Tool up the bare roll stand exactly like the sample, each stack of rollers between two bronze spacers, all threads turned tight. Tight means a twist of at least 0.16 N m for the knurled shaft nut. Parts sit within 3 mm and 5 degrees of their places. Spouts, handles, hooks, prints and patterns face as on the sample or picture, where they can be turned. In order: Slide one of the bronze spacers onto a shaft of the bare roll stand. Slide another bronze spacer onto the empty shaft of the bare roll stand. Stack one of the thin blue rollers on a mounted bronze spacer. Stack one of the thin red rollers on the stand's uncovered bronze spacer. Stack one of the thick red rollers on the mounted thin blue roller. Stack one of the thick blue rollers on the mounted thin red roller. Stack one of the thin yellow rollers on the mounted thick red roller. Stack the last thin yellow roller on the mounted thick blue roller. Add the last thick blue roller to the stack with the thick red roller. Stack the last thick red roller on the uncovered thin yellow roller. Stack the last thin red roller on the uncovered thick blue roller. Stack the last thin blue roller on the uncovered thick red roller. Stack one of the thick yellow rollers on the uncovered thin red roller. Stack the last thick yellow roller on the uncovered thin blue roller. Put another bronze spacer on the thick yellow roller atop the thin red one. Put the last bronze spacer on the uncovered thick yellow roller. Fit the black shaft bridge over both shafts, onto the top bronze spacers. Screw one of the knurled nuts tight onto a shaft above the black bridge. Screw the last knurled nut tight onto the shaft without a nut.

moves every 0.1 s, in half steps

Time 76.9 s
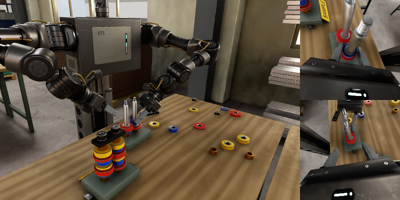C522 R463584430545567559579500439072e371515385 L484609458434567465453500588043e574542521

hold
L501504502
L502500499
hold
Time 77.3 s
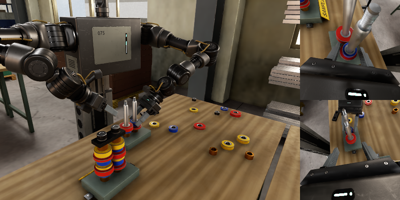C522 R463584430545567559579500439072e371515385 L484610458434567465453500588056e574543521

hold
hold
R509492514500494500500 L512490508
R522484530498488501500 L531480520500498500500
R543474556496480501500 L560472539500496500500
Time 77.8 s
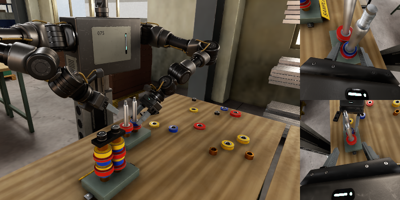C522 R465583432543567560581500442072e374514384 L486609459434567465453500588056e576541524

R559470576495474504500 L582470557500494500514
R568468590493468505500e639458490 L593472569500492500500
R572472593493468503500e647456499 L595478575500492500500
R572476593494466502500e652460511 L592486578500490500500
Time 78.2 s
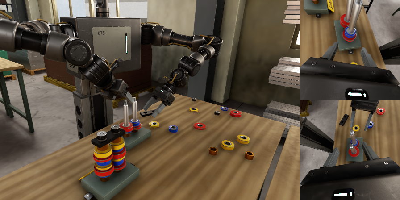C522 R477577448529571564591500458072e399507382 L503604471436567461448500586070e584535544

R572482593494466502500e654468523 L591492581500488500500
R572488593494468502500e653474536 L591500581502486499500
R572494593492468501500 L591502583503486501500
R572502594492466501500 L590506585501486502500
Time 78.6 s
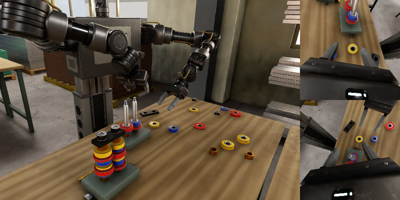C522 R491574466514574566598500480072e429502389 L521603487440567456441500581070e587532570

R571512591494464500500 L586510585500486500500e484488626
R566528584494464500500 L586514585500486500500e477486618
R559546576491462499500 L586514585500484500500
R544570558490460497500 L586516585500484500500
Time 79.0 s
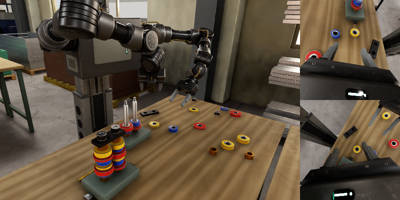C522 R504579483497577563600501504072e456502404 L538605504444566450433500574070e583529595

R530592540492460497500 L586518585502484499500
R513612518493464498500 L588522584502484499500
R501620504493470498500 L584528581502484499500
R496622495495476498500 L581538578500486500500
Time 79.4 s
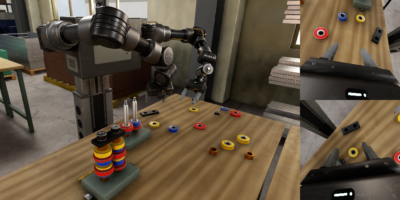C522 R508599488482580557596500529072e472511417 L555609520450567445425500567070e575529612

R496614495495482498500 L575544572500488500500
R497590497497488497500 L552546553500490500500
R499564498 L531542531
R499534498 L511528513
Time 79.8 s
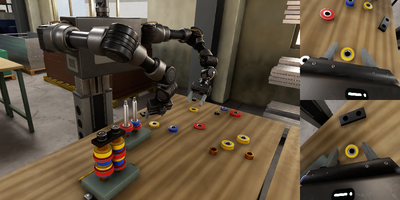C522 R508618488478582553593500538072e477522423 L566618531454566441421499561070e572530616

hold
hold
hold
hold
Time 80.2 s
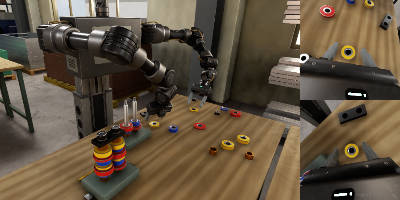C522 R508619488479582553593500538072e477523423 L566619531454567441421500561070e573530616

hold
R500508500498498501500 L499500498
R498520501
R498528501
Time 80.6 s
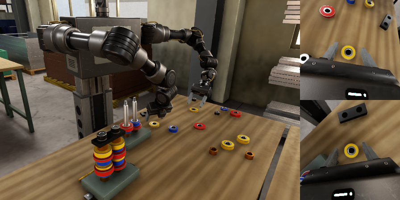C522 R508621488478582553592500539072e478524424 L566619531454567441421500561070e573530616

R500530500
R499526498
R498522501
R500512500
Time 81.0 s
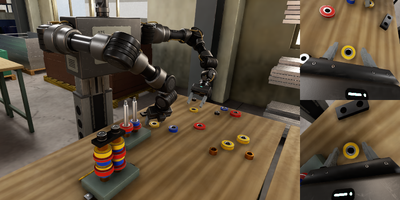C522 R507626488478582553592500539072e478527425 L566619531454567441421500561070e573530616

R500506500
hold
R500500500500500500460
R500500500500500500460
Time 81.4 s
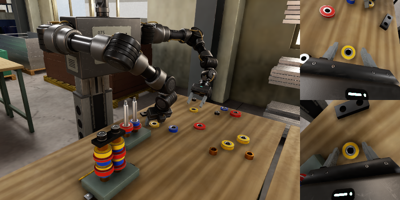C522 R508627488478582553592500538069e478528426 L566619531454567441421500561070e573530616

R498500501500500500460
R497500499500500500460
R498500501500500500490
R500500500500500500490
R500500500500500500490
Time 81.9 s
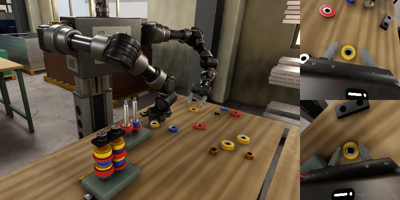C522 R507627488478582553592500538051e478528426 L566619531454567441421500561070e573530616

hold
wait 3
R499482498
R500460494500502500500
R503428480500508500500
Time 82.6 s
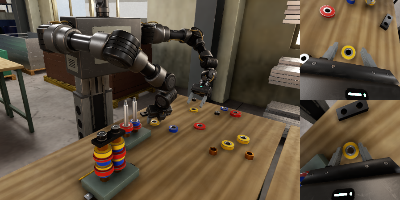C522 R508622487478582553593500538051e478526425 L566619531454567441421500561070e573530616

R503406463500512500500
R503398445500516500500
R502400433502520499500
R503406424502524499500e438430444
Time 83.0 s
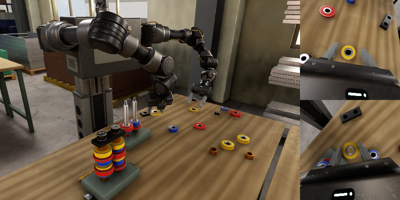C522 R508603476485582555597500526051e470512415 L566619531454567441421500561070e573530616

R504410419500524500500e435434448
R495412419501526502500e426440447
R483412423501528502500
R462416429500530500500
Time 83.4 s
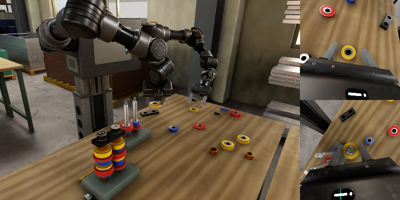C522 R507586461495582557600500508051e455500404 L566619531454567441421500561070e572531616

R444420438500532500500
R422432453500530500500
R406444467500528500500
R395462478500528500500
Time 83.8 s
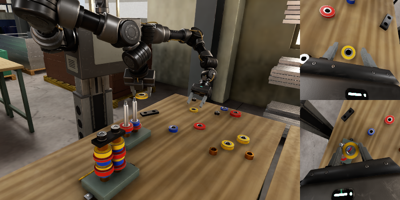C522 R491574452507582556599500488051e432493393 L566619531454567441421500561070e572531616

R398480485502526499500e378492467
R422504491503518501500e414504477
R455520494501510502500
R484520498
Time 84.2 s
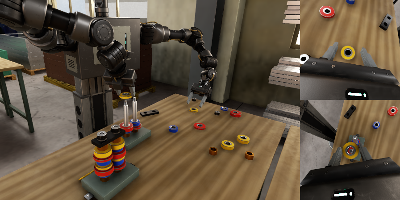C522 R478575450514582555597500476051e414493388 L566619531454567441421500561070e573531616

R497510499
hold
R498500501
hold
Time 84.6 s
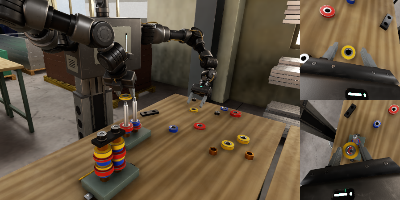C522 R478575450513582555597500477051e414494387 L566619531454567441421500561070e572531616

hold
R500510500502500499500 L500510500
R500522500 L498520501499498498500
R499530498 L498528501
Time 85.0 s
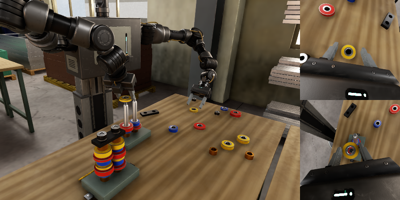C522 R478578450513582556597500476051e414495387 L566621531455567441421500561070e573531615

R499530498 L500528500
R500532500 L500526500e511504483
R500538500 L500522500502500499460
R500552500 L500512500500500500460
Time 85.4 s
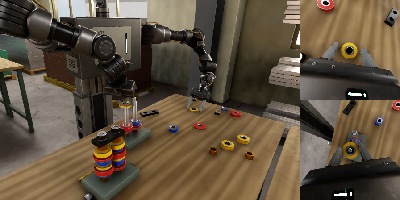C522 R478585450513582556597500477051e416500386 L566626531455567441421500561070e574532613

R500568500 L500504500500500500460
R498578501e521550494
R500576500e522546496 L500500500500500500460
R500562500 L500500500500500500490
